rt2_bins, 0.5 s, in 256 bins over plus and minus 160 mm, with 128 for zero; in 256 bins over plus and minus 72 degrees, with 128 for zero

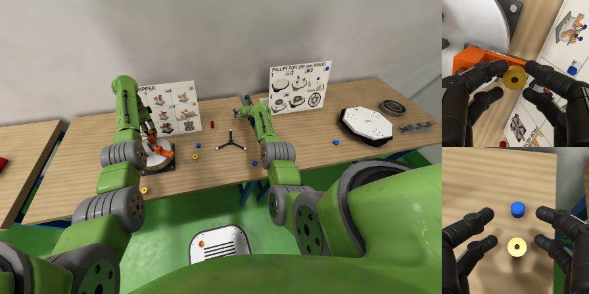R 797 -290 71, 76 14 -63, 17 -98 0, 45, tips 18 -31 146, 18 31 146, -18 31 146, -18 -30 146. L 685 246 142, 1 0 -100, 95 30 0, 17, tips 18 18 147, 18 -15 146, -18 -22 147, -18 17 147. Base. Camera 105 -15 741, 54 -11 -83, -21 -98 0

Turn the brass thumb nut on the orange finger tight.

0 128 128 128 128 128 128 163 128 128 128 128 128 128 128 128 128 128 128 128 128 127 128 128 129 235 215 128 128 128 128 128 128 128 132 128 128 128 128 128 128 128
